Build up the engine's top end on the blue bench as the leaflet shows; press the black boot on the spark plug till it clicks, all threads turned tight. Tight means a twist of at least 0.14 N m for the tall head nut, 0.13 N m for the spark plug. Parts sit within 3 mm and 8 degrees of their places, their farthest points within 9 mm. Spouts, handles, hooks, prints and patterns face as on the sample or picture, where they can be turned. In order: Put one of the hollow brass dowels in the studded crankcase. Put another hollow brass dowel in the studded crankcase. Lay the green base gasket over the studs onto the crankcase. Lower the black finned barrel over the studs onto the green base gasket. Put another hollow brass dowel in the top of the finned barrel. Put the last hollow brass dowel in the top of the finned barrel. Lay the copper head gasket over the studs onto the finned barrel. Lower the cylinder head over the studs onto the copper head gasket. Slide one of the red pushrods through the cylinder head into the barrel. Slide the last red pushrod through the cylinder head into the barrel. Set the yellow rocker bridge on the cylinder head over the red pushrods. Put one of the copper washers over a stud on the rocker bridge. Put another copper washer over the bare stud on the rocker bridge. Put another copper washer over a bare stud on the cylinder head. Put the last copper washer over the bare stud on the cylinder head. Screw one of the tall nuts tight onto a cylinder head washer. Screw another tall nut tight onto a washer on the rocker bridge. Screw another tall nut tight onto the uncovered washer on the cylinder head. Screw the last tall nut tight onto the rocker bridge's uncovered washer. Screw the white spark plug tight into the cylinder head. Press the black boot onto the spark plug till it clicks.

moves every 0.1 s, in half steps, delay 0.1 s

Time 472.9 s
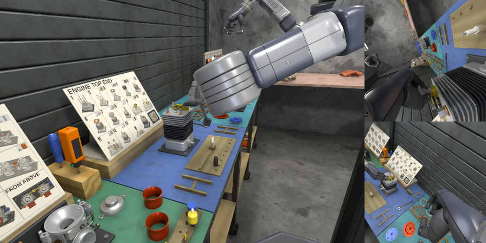C522 R568494540499598482400500508012t517528606i518566608m507544574r490541566l479539559e645495522 L503561462439541568425500434000t517461623i516440626m507455562r490457556l478458551e521516337

L507498495500528500500e510526507
L509498495500516500500e504512506
Le500504504
Li510545470
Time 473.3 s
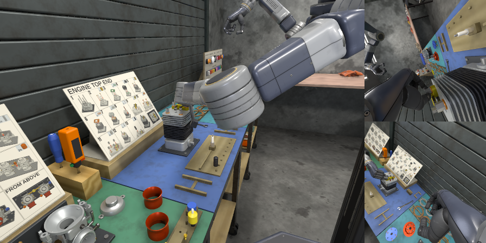C522 R568494541499598482400500508012t517528606i518566608m507544574r490541566l479539559e645496522 L502561462453541578414500449000t517461623i515440626m507455562r490457556l478458551e523521337

hold
Lt501481492i505526489
L511498496t500499500i500501500
Lt500501500i500498500
L508498497t500502500i500497500
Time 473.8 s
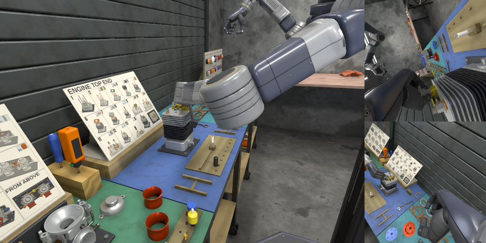C522 R568494540499598482400500508012t517528606i518566608m507544574r490541566l479539559e645496522 L503561462453541579414500449002t516464624i515439626m507455562r490457556l478458551e523521337

Lt500501499i499496499
L499498502t500504499i499495499m500500502r500501502l500501501
L499498502t499504500i499498500m500503504r500504504l501503503
Lt499504500m500500505r500501505l501502505
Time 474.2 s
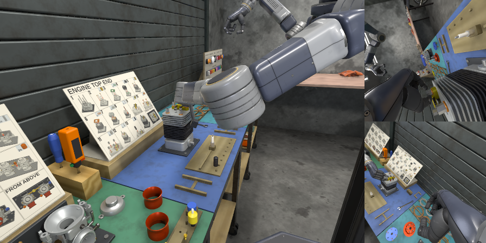C522 R569494540499598482400500508012t517528606i518566608m507544574r490541566l479539559e644495522 L504561462454541579414500450008t516468623i515435625m507455563r490457557l478459551e523521337

Lt499502501i500501500m500502505r500501503
Lm499500507r500499505
Ll500499503
Li500501500m500499504
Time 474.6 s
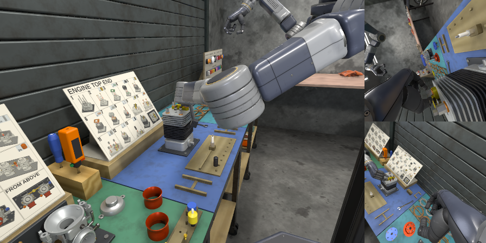C522 R569494540499598482400500508012t517528606i518566608m507544574r490541566l479539559e644495523 L504561462454541579414500450010t515471624i515435626m506457570r490459562l478461556e523521337

Lm500500502r500500502l500500503
L499488497m500499502
L497468496
L495462496501492498500r500501501
